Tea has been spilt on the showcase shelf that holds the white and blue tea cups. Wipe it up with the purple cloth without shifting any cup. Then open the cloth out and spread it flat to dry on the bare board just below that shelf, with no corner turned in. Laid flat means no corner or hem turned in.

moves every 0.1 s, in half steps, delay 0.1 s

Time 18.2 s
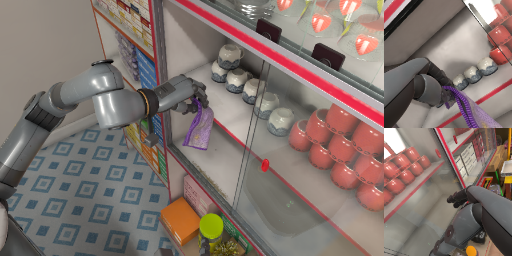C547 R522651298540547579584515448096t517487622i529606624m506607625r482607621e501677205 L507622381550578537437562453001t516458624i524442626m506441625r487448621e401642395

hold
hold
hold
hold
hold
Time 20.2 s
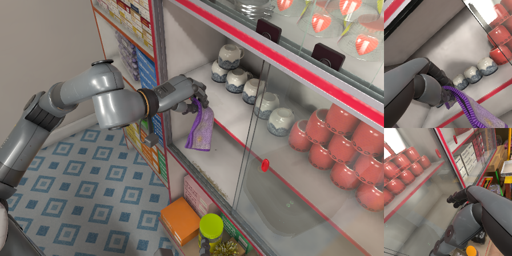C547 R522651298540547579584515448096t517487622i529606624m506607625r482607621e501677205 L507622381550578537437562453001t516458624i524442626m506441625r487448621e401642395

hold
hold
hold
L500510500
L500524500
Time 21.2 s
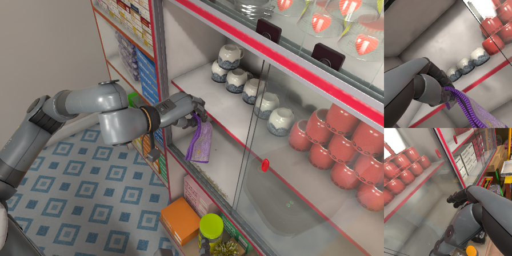C547 R522651298540547579584515448096t517487622i529606624m506607625r482607621e501677205 L506638381550579537437562452001t516458624i524442626m506441625r487448621e398650398

L500606500
L500606500
L500604500
L507604503e499550504
L520598508e504550501
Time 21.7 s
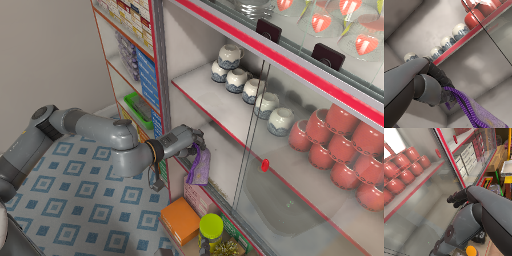C547 R522651298540547579584515448096t517487622i529606624m506607625r482607621e501677205 L507667381549579537437562452001t516458624i524442626m506441625r487448621e395662402

L543578519498500502500e521540493
L564554529
L579532533498500502500
L586512536
L586504536498500502500e557484471
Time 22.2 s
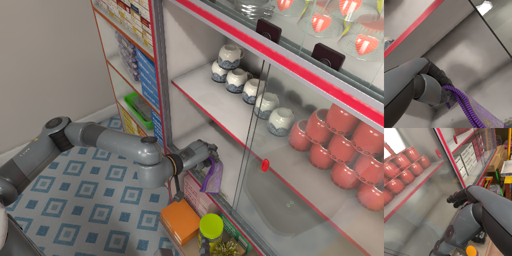C547 R522651298540547579584515448096t517487622i529606624m506607625r482607621e501677205 L521686387548580536436560452001t516458624i524442626m506441625r487448621e402672399

L586502538e558476466
L577506540e550476466
L558516540500502500500e537476473
L523528540e513494493
L492538537
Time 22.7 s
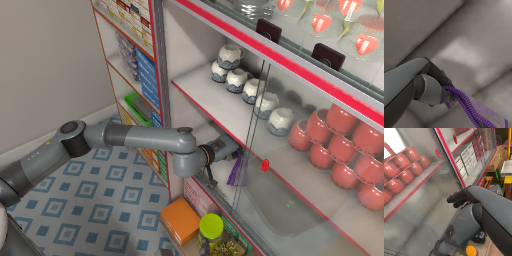C547 R522651298540547579584515448096t517487622i529606624m506607625r482607621e501677205 L542690397546581535435558451001t516458624i524442626m506441625r487448621e416666391

L473542537
L466542532
L462540531
L460538530
L458536530
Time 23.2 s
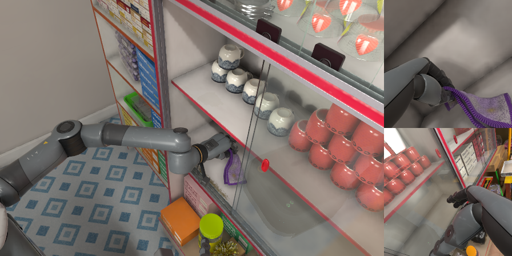C547 R522651298540547579584515449096t517487622i529606624m506607625r482607621e501677205 L535701407547581535435559452001t516458624i524442626m506441625r487448621e409671396

L458534530498500500500
L461530527
L463526525
L463526525
L462524523
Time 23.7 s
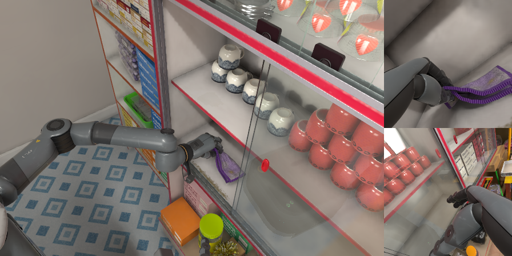C547 R522651298540547579584515449096t517487622i529606624m506607625r482607621e501677205 L524710415547581535435558451001t516458624i524442626m506441625r487448621e397674401

L469518517
L478512513
L487504505t502489496i499507497m500502499r500496500
L494498499t501504499i500498499m500496500r499493500
L495494497t501514499i501492499m500492500r499488500
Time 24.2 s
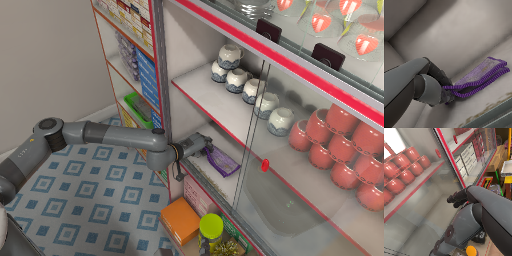C547 R522651298540547579584515448096t517487622i529606624m506607625r482607621e501677205 L517715419547581535435558451001t516459624i524442626m506441625r487448621e390676403

L495494497t501516499i501491499m500492500r499491499
L495496497t500514500i501492500r499491500
L497496497t500506500i500497500m500498500
L497496497t500501500
L495494495
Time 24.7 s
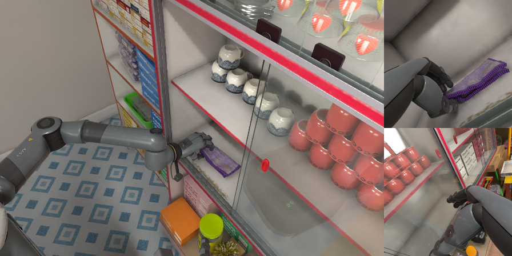C547 R522651298540547579584515448096t517487622i529606624m506607625r482607621e501677205 L515714418547581535435558451026t517475623i525432624m506432625r486434621e389675404

L488494491r500499500
L480494486
L478496484
L480496486
L488498492
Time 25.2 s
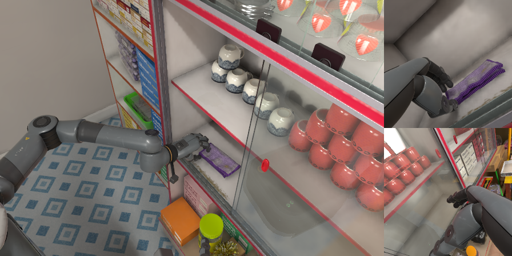C547 R522651298540547579584515448096t517487622i529606624m506607625r482607621e501677205 L512712415547581535435558451026t517474623i525432624m506432625r486432621e386674404

hold
hold
L505500493495500505500t500498500i500502500m500503500r500503500
L509500484491500512500t500496500i500504500m500505500r500505500
L511500477487500517500t500496500m500505500r500505500
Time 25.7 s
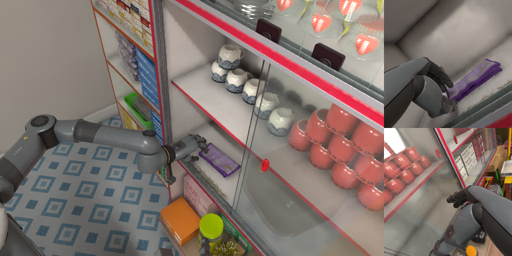C547 R522651298540547579584515448096t517487622i529606624m506607625r482607621e501677205 L510712414546582534434557450025t517474623i525433624m506433625r486433621e385674405

L513502475484498522500t500496500i500504500m500505500r500505500
L514500472483500524500t500497500i500504500m500505500r500505500
L514500470483500524500t500497500i500504500m500505500r500505500
L514504472484500522500t500497500i500504500m500504500r500504500
L517506476484500520500t500496500i500504500
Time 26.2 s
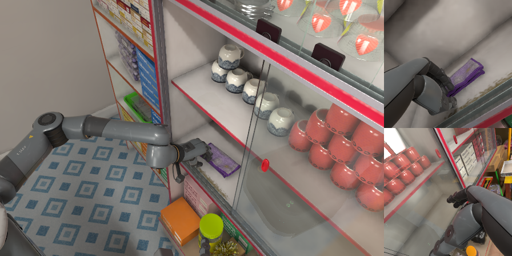C547 R522651298540547579584515448096t517487622i529606624m506607625r482607621e501677205 L513713406528594521425535443012t517468623i525439624m506441625r486441621e395669402

L519510492491500512500t500496500
L518512506497500505500t500499500i500501500m500501500
L518510516500500500500t500495498i500503499m500502499
L519502520501500496500t500499500i500501500m500501500
L520492518506500490500t500495499i500503499m500502499r500505500
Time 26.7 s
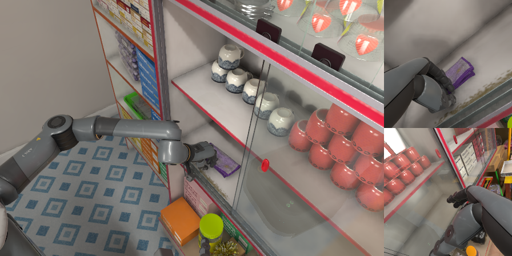C547 R522651298540547579584515448096t517487622i529606624m506607625r482607621e501677205 L518715404518597514422523441004t517464623i524443624m506444624r487443621e402669399

L520488516509500488500t501491497i500505498m500502499
L518490516509500488500t500501501i500499501m500499501r500499500
L516492517508500490500t500504501i500498501m500499501r500499500
L516496515t500507502i500495501m500496501r500495500
L516498515503500497500t500509501i501492500m500492500r499492500
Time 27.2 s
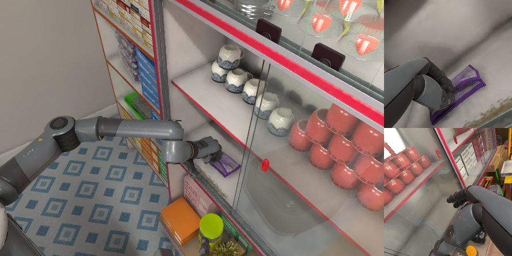C547 R522651298540547579584515448096t517487622i529606624m506607625r482607621e501677205 L524713409527594520425534443000t517461623i524444624m506445625r487445621e404669398

L516500515t500511500i501489500m500489500r499492499
L517500513502500498500m500491500r499491500
L517498513r499494500
L517496513
L520494514502500498500
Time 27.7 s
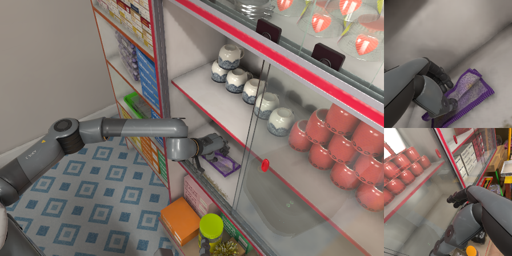C547 R522651298540547579584515448096t517487622i529606624m506607625r482607621e501677205 L528713413528593522426536444024t517473623i525433624m506433625r486434621e407670396

L522494517
L520496518503500495500
L516496515
L508498508
hold
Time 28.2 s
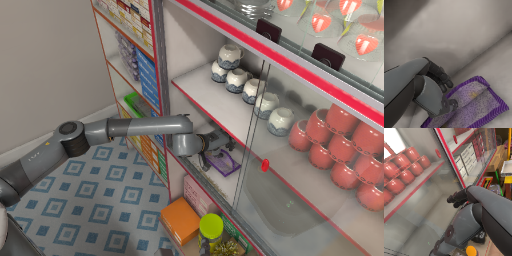C547 R522651298540547579584515448096t517487622i529606624m506607625r482607621e501677205 L534712418531592523426539444025t517474623i525433624m506433625r486433621e412670394

hold
hold
hold
hold
hold
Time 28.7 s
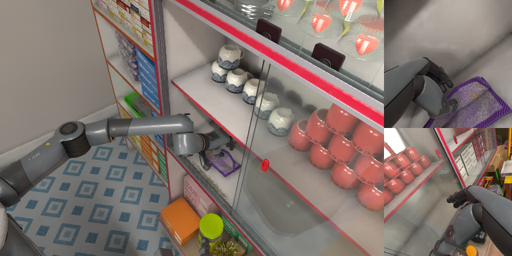C547 R522651298540547579584515448096t517487622i529606624m506607625r482607621e501677205 L534712418531592523427539444025t517474623i525433624m506433625r486433621e412670394

hold
L508500506503500495500
L515500513506500492500
L521500520508500490500
L526500525509500488500
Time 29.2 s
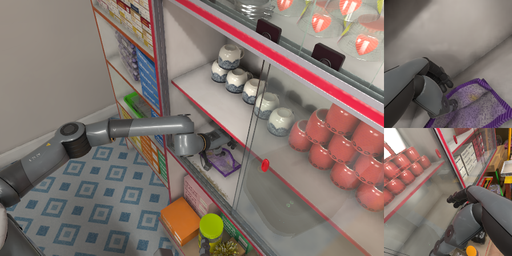C547 R522651298540547579584515448096t517487622i529606624m506607625r482607621e501677205 L535712419533591525428541445025t517474623i525433624m506433625r486433621e413671393

L529502528509500488500
L531502528509500488500
L526502523508500488500
L518502516506500492500
L510500510503500495500
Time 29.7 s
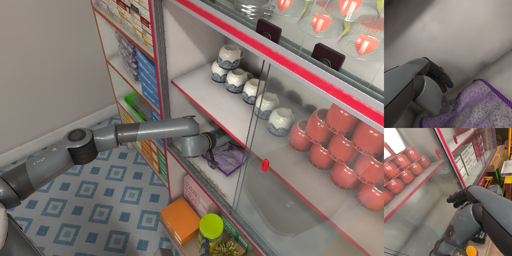C547 R522651298540547579584515448096t517487622i529606624m506607625r482607621e501677205 L544712427543584533433554449025t517474623i525433624m506433625r486433621e419673388

hold
hold
L498500500
L498500500
L495492497
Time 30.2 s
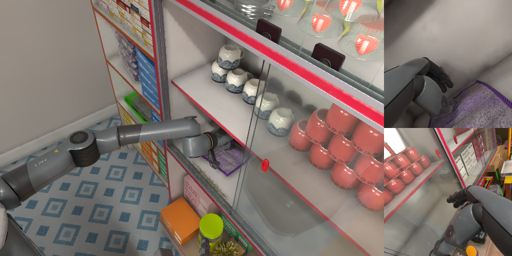C547 R522651298540547579584515448096t517487622i529606624m506607625r482607621e501677205 L545712428545583534434556450025t517474623i525433624m506433625r486433621e420673387

L488482491502500500500e481500517
L475470481
L462466476502500498500t500504500i500496500m500496500r500496500
L444466470t500509500i501491500m500491500r499491500
L428470463502500500500t500514500i501486500m500486500r499486500
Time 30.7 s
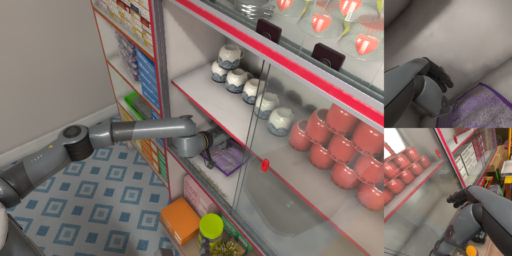C547 R522651298540547579584515448096t517487622i529606624m506607625r482607621e501677205 L540706424546582535435558451026t517474623i525432624m506432625r486432621e413672393

L415472458502500500500t500517500i502484500m500484500r499484500
L408474455t500518500i502483500m500483500r499484500
L405474454500500498500t500518500i501485500m500482499r499484500
L407474453t500515500i502483500m500482500r498483500
L408476455500500500500t500515499i501486499m500485500r499485500
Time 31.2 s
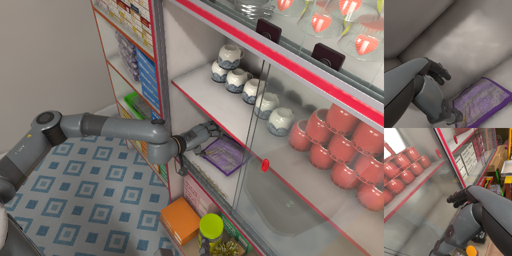C547 R522651298539547579584515449096t517487622i529606624m506607625r482607621e501677205 L517698413548580536436560452074t517498623i528408625m506408625r483409621e391668404

L410476457502500500500
L419478461t500505499
L433482466500500500500
L454488478r500499500
L473492488
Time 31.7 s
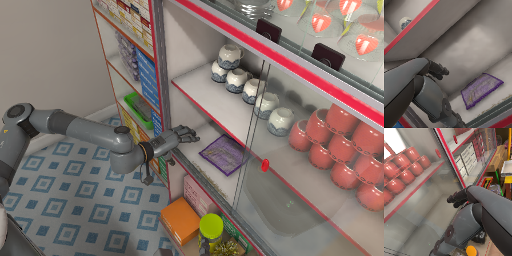C547 R522651298540547579584515449096t517487622i529606624m506607625r482607621e501677205 L494692402549579537437562453096t517513622i529394624m506393625r482394621e372663406

L488498494
hold
L500500500
hold
hold
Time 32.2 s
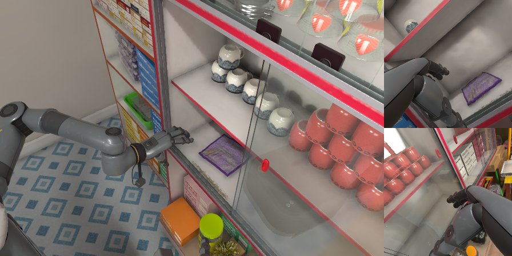C547 R522651298540547579584515448096t517487622i529606624m506607625r482607621e501677205 L490691400549579537437561453096t517513622i529394624m506393625r482393621e369661406

hold
hold
hold
hold
hold
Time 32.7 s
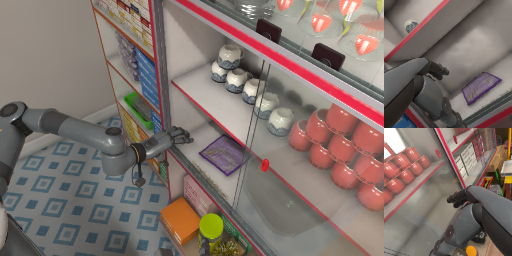C547 R522651298540547579584515448096t517487622i529606624m506607625r482607621e501677205 L490691400549579537437561453096t517513622i529394624m506393625r482393621e369661406

hold
hold
hold
hold
hold
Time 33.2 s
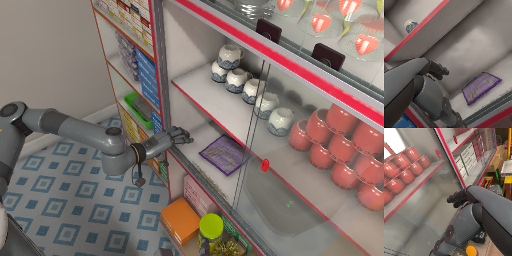C547 R522651298540547579584515448096t517487622i529606624m506607625r482607621e501677205 L490691400549579537437561453096t517513622i529394624m506393625r482393621e369661406

hold
hold
hold
hold
hold
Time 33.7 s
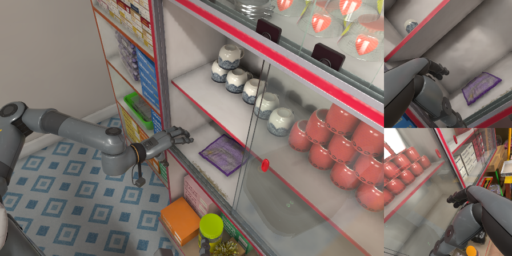C547 R522651298540547579584515448096t517487622i529606624m506607625r482607621e501677205 L490691400549579537437561453096t517513622i529394624m506393625r482393621e369661406

done
